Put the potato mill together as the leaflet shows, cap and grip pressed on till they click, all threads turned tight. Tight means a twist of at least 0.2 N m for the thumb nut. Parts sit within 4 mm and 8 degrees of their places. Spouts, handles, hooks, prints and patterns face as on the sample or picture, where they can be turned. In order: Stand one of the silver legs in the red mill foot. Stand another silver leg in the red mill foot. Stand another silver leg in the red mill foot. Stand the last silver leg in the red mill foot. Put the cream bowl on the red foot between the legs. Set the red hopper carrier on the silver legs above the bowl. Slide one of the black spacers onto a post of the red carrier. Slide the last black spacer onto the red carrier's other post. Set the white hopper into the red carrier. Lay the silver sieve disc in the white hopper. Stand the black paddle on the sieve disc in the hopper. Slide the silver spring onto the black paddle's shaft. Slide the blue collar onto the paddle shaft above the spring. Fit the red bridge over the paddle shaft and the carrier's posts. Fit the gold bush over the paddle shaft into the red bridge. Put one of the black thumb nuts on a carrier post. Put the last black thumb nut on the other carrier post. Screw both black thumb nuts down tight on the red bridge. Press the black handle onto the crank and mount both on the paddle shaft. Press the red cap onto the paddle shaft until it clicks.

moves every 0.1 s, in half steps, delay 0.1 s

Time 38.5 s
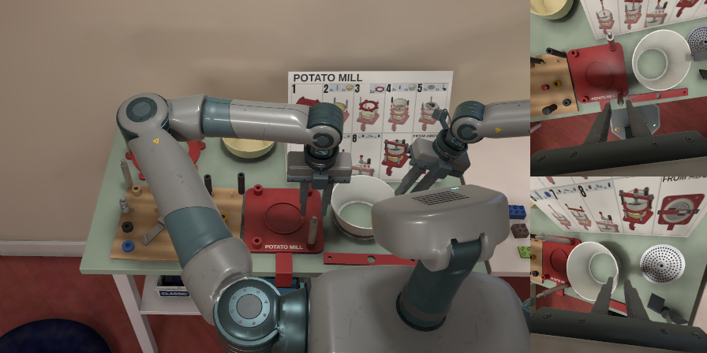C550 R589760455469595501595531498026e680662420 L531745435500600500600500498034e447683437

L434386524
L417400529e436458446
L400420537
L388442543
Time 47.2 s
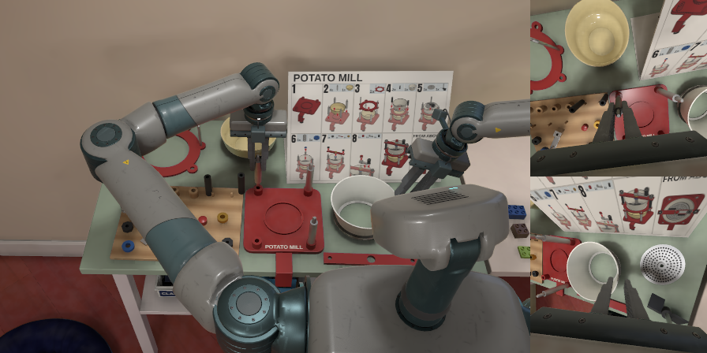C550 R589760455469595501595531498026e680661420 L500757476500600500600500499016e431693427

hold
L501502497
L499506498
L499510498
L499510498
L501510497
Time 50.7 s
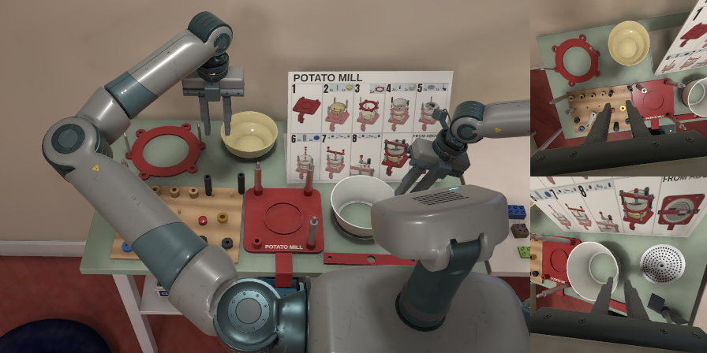C550 R589760455469595501595531498026e680662420 L474726476501600500600499499034e419680415

L362524502
L364536501
L367544502
L371552502
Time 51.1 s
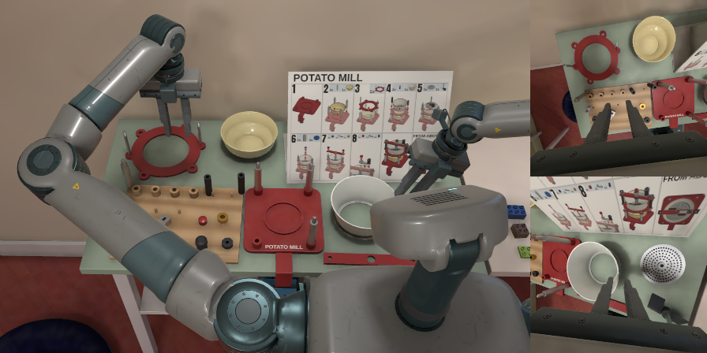C550 R589760455469595501595531498026e680662419 L451730477501600500600499499034e411684405

L373558501e473522460
L379564500
L388566501
L412562501
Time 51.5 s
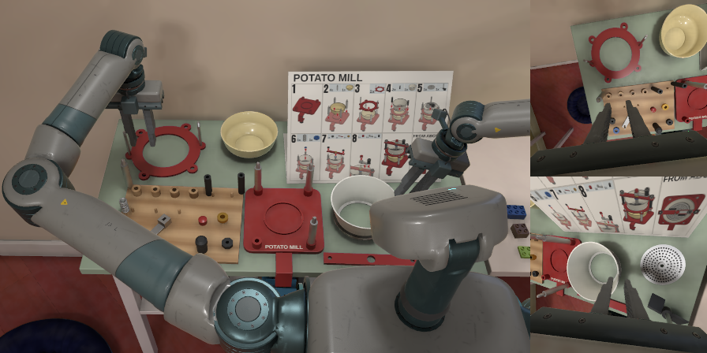C550 R589760455469595501595531498026e680662419 L429740478501600500600499499034e405688398

L436552501
L464532499
hold
L497502497
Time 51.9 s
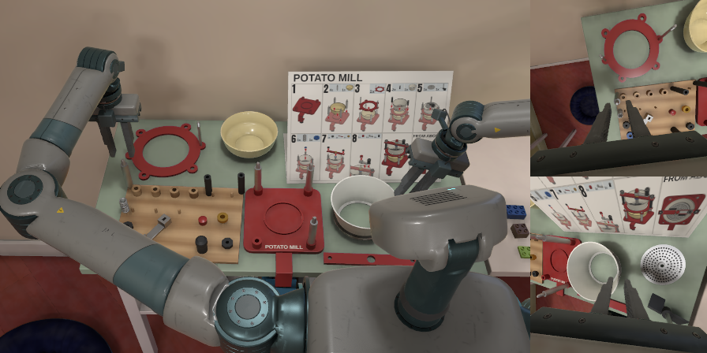C550 R589760455469595501595531498026e680662419 L416749478500600500600500499034e404692395

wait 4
L504496498
hold
hold
L504514498
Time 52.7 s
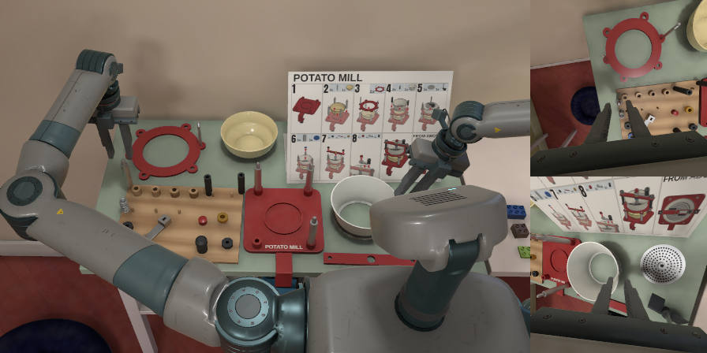C550 R589760455469595501595531498026e680662420 L416750478500600500600500499034e403692394

L504532498
L503556497
L501568497
L501564497
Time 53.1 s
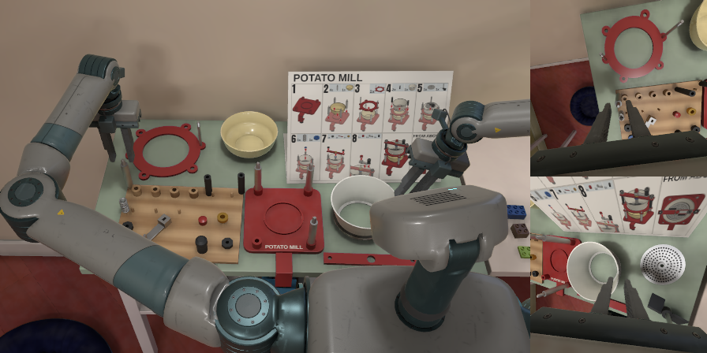C550 R589760455469595501595531498026e680662420 L416754478500600500600500499034e403694394

L501550497
L504528498
L504512498
hold
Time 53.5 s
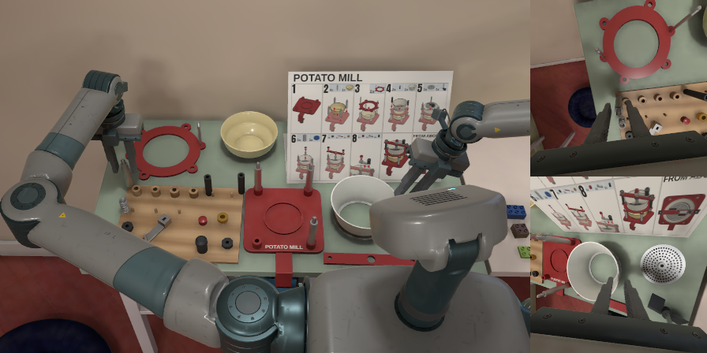C550 R589760455469595501595531498026e680662420 L416764478500600500600500499034e403697394

L501498497500502500474
L501498497
hold
hold
